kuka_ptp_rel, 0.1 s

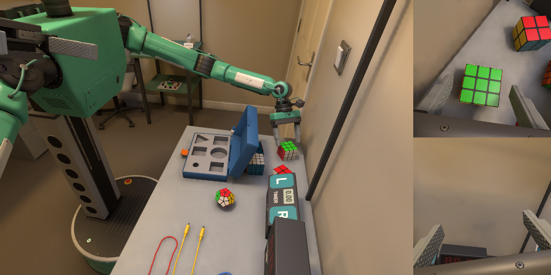R joints 31 60 33 142 -124 90 10, 439 -440 582, 100 -6 -7, -3 -93 36, 110. L joints 64 18 -59 47 -98 62 -47, 825 116 73, 26 -52 -82, -89 -45 0, 78. Torso joints 650. Base. Camera 680 -664 660, -19 77 -61, 97 23 -1

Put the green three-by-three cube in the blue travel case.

L: PTP_REL {A1 -0.10, A2 -0.96, A3 -0.01, A4 -1.84, A5 0.20, A6 -0.44, A7 -1.13}
L: GRIP(73.0)
